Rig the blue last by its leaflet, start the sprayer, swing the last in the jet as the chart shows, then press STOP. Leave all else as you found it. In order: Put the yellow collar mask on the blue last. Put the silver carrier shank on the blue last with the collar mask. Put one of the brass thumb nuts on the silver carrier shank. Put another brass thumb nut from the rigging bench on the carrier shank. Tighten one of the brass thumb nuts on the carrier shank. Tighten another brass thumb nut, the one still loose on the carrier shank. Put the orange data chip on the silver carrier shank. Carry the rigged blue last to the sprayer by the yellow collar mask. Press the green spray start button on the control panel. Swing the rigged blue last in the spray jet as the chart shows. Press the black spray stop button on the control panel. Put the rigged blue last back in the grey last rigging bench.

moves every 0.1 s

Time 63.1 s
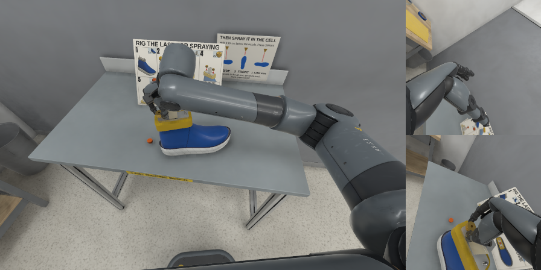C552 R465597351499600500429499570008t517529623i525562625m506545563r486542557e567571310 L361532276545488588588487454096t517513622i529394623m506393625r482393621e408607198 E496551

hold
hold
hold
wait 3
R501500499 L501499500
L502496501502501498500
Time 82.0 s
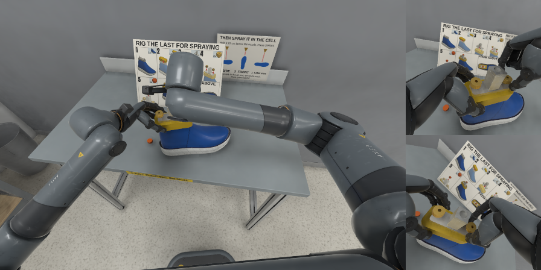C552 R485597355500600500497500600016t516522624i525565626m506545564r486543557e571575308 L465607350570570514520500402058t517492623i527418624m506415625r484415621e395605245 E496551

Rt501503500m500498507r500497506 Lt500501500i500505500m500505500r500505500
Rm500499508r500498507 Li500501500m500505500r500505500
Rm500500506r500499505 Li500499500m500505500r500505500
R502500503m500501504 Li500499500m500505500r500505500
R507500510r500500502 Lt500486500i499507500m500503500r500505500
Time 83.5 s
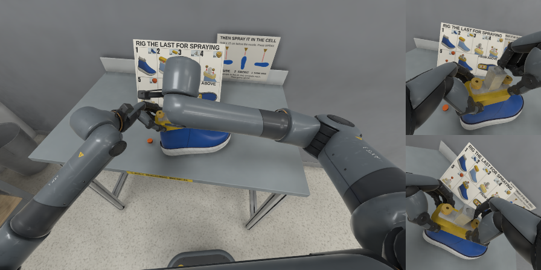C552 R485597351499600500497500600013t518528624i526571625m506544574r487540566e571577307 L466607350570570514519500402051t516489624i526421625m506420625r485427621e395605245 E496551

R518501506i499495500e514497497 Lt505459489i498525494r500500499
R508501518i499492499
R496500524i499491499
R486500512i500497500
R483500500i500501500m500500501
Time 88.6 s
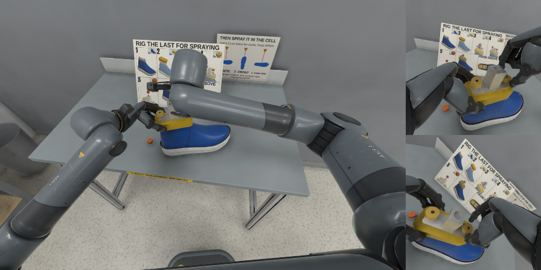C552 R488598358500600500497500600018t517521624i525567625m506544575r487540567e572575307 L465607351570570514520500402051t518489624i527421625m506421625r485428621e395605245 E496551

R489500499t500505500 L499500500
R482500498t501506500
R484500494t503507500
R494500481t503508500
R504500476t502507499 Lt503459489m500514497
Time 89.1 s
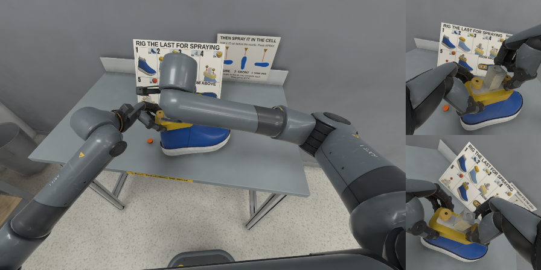C552 R483598352500600500497500600012t517527624i525567625m506544575r487540567e569576308 L465607350570570514520500402051t518489624i526421625m506421625r485428621e395605244 E496551

R512500488t500501500
R515500501t500498500 L499500500
R519501504e517498496
R518501506t500497500i500493498
R507500518i499491498
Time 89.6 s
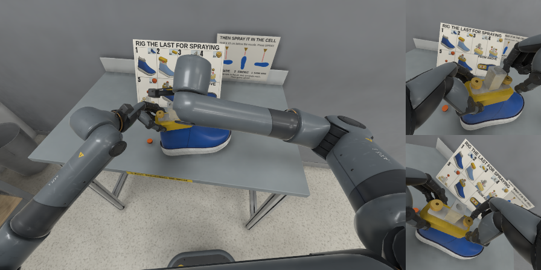C552 R490598353500600500497500600014t517526624i526569625m506544575r487540567e575576306 L465607350570570514519500402051t516488624i526421625m506420625r485427621e394605244 E496551

R495500523t500499500i499492498
R486500512i500499500
R483500500i500502501
R481500497t503503500
R484500494
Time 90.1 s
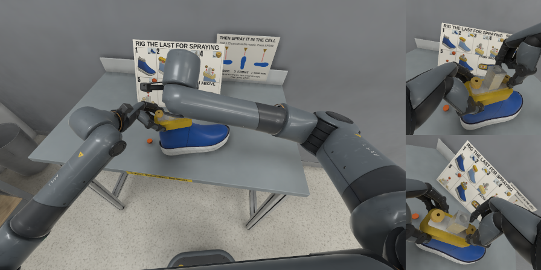C552 R483597357500600500497500600018t514521624i525567625m506544575r487540567e569575308 L465607351569571514520500402051t517488624i527421625m506420625r485427621e394605245 E496551

R494500482t505507499
R504500476
R512500487t501501500
R516500500t499499500e515498497
R520501504i500496499
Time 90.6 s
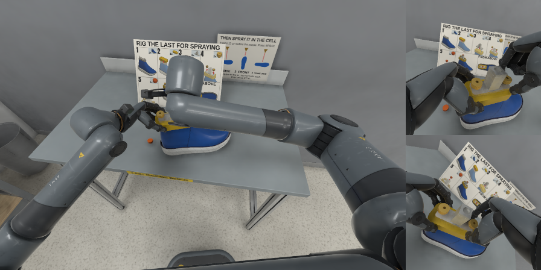C552 R487597352500600501497499600016t518526624i526573626m506544575r487540567e572576307 L466607350570570514519501402051t516489624i526421625m506420625r485427621e395605245 E496551

R518501507i499493498
R507501518i499491498 L499501501
R495500523i500492498
R486499512i500499500
R484500500i500502501 L499500499
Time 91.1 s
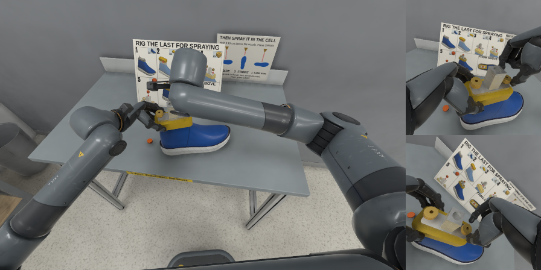C552 R487597358500600499497501600015t513523624i525565624m506544575r487540567e572575307 L465607351570570514520500402051t517488624i527421625m506420625r485427621e395605245 E496551

R482500497 L500500499
R485500494t505504500
R494500482t505506500
R504500476t504506500
R512500487t500502500
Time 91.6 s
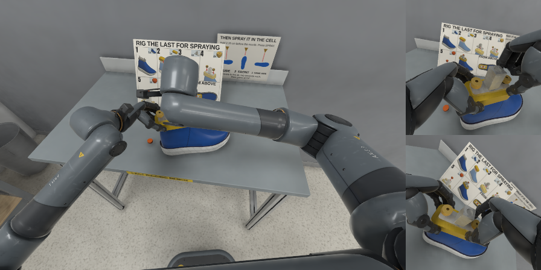C552 R484597351500600500497500600014t518527624i526570626m506544575r487540567e570576307 L465607350570570514520500402051t516489624i526421625m506420625r485427621e395605245 E496551

R516500500500500500500t499500500
R520501503e517498496
R517501506t499499500i499493499
R506501518i499491498
R495500524i499491498
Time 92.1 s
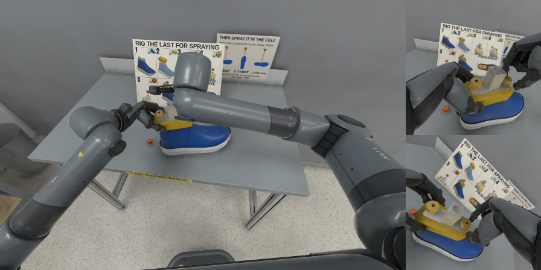C552 R489597356500600500497500600012t517526624i525566625m506544575r487540567e574576306 L465606350570571514519500402051t516488624i526421625m506420625r485427621e394605245 E496551

R487499512i500498499 Lt506459489
R484499500i500502501
R482499497i500503501
R485500494t504504499
R494500482t505506499
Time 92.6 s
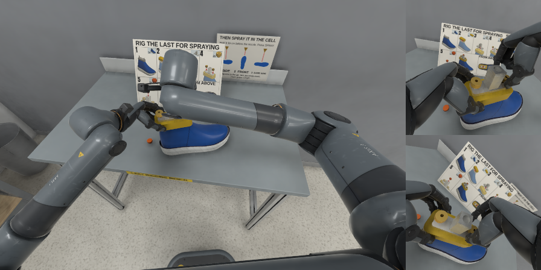C552 R482597356500600500497500600015t516524624i525567625m506544575r487540567e568575308 L465607350570570514520500402051t517488624i527421625m506420625r485427621e395605245 E496551

R504500476t504506499
R512500487t501501500
R516500500t499499500e515497497
R520501503e517497496
R518501506i499493498
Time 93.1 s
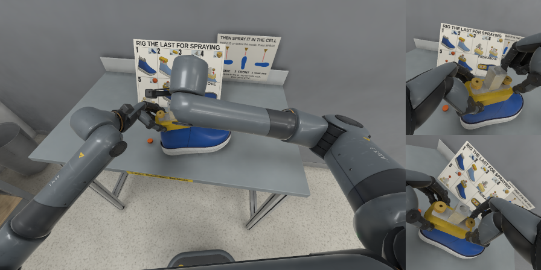C552 R489597352500600500497500600017t517526623i526574626m506544575r487540567e574576306 L466607350570570514519501402051t516489624i526421625m506420625r485427621e395605244 E496551

R508501518i499491498
R495500524i499491498
R486499512i500498500
R484500499i500501500
R482500497i500503501
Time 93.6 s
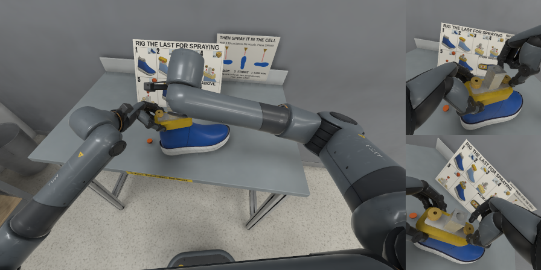C552 R485597357500600500497500600017t513522623i525566624m506544575r487540567e571575308 L465607351569571514520500402051t517488624i527420625m506420625r485427621e394605245 E496551

R485500494t504504500
R494500482t505506500
R504500476t504506500
R512500487t500501500
R516500500
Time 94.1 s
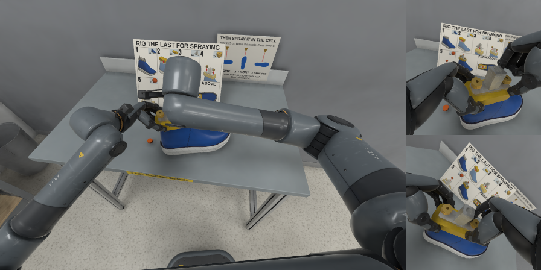C552 R485597351499600500496500600015t518527624i526572626m506544575r487540567e571577307 L466607350570570514519501402051t517489624i526421625m506420625r485427621e395605245 E496551

R520501503i499496499
R517501506i499492499e514497497
R507500518i499490498e503493502
R495500524i499491498
R487500512i500498499
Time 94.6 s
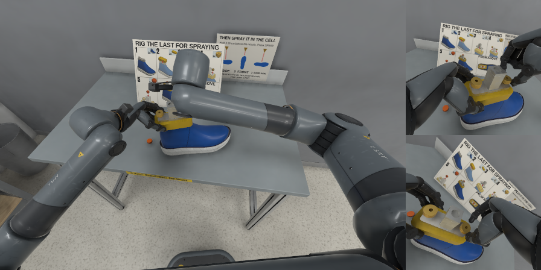C552 R488598358500600500497500600014t515524624i525564624m506544575r487540567e573575307 L465607350570570514519500402051t517488624i527421625m506420625r485427621e394605244 E496551

R484500499i500502501
R482499497i500503501
R485500494t504504500
R494500482t505506500
R504500476
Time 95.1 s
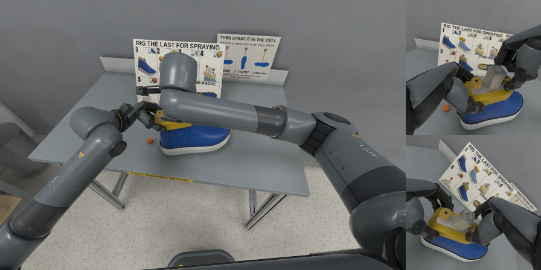C552 R483597352500600500497500600013t518526624i525567625m506544575r487540567e569576308 L465607350570570514520500402051t517488624i527421625m506420625r485427621e395605244 E496551

R512500487t500501500
R516500500t499499500
R520501504i500496499
R516501504i499493499
R501501507i499490499e499495502
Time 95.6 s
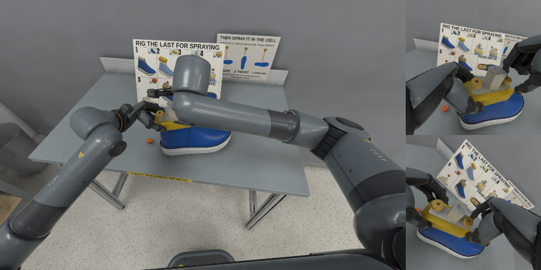C552 R489597352500600500497500600016t517526624i526572626m506544575r487540567e574577306 L465607350570570514519501402051t516488624i526421625m506420625r485427621e394605244 E496551

R488500509i499490498
Ri499492498
R495500501
hold
hold
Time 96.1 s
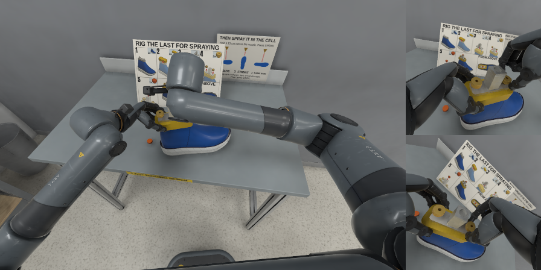C552 R486598355500600500497500600013t517526624i525565624m506544575r487540567e571576307 L465607350570570514519500402051t517488624i527421625m506420625r485427621e394605244 E496551

Ri500498500
hold
R501500503i500499500
R505500511
R505500514
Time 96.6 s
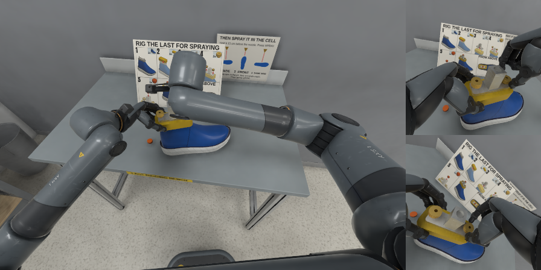C552 R487598357500600500497500600015t517522624i525564625m506544575r487540567e572576307 L465607351570570514520500402051t518488624i527420625m506420625r485427621e395605245 E496551

R497500506i500502500
R488500498t500505499i500503500
R482500498t501507499
R484500494t503507499
R494500482t504508499
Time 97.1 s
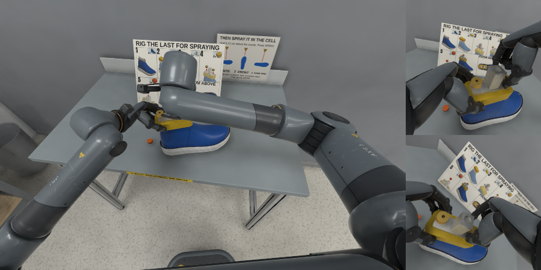C552 R482598356500600500497500600014t516525624i525567625m506544575r487540567e568575308 L465607350570570514520500402051t518488624i527421625m506420625r485427621e395605244 E496551

R504499476t503507499
R512499487t501500500
R515499500t499498500
R519501503i500497500e517499496
R518501507t499498500i499494499e513496498
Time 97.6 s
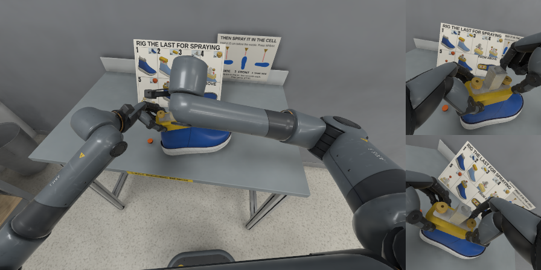C552 R488597352500600500497500600016t517526623i526574626m506544575r487540567e573577306 L466607350570570514519501402051t517488624i526421625m506420625r485427621e395605244 E496551

R508501519i499491499
R495500524i499491499
R486500512i500498500
R483500499i500501500
R482499497t503503500
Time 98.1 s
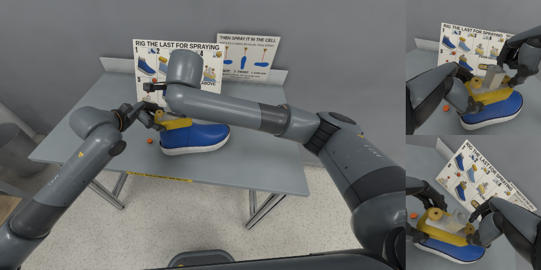C552 R485598358500600500497500600017t513521624i525566625m506544575r487540567e570575308 L465607351569571514520500402051t518488624i527420625m506420625r485428621e395605245 E496551

R485499494t504505500i500502500
R494500482t505507500
R504500476
R512500487t500501500 Lt503459489
R516499500t499499500
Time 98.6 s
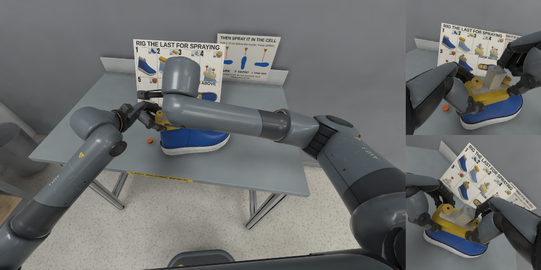C552 R484597351499600500496500600013t518527624i526570625m506544575r487540567e570577307 L465607350570570514519501402051t517488624i527421625m506420625r485428621e395605245 E496551

R519500504i500497500e517498496
R518501507
R508501518i499492499
R495500524i499491499
R486499512i500497499
